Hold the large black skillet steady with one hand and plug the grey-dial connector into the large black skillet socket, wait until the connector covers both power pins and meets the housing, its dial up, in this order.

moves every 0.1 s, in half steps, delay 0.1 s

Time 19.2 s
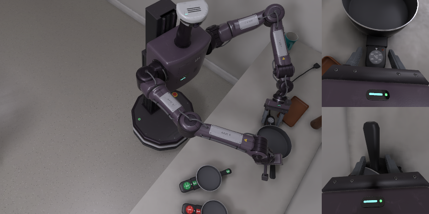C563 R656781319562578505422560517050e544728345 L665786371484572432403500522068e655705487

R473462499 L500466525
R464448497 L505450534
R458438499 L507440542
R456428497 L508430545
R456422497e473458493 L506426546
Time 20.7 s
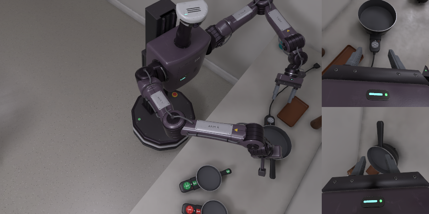C563 R638749317562578505422560517050e527712339 L670755391484572432403500523068e647705509

hold
hold
hold
hold
hold
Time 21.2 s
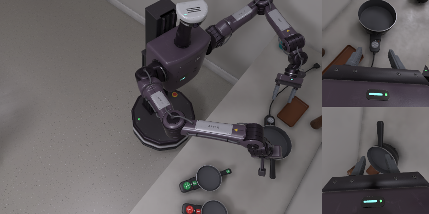C563 R638749317562578505422560517050e527712339 L670755391484572432403500523068e647705509

hold
hold
hold
hold
hold
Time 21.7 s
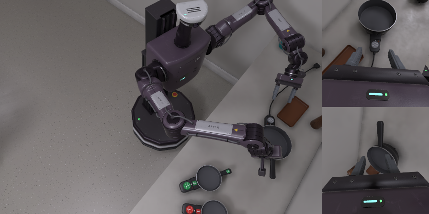C563 R638749317562578505422560517050e527712339 L670755391484572432403500523068e647705509

done
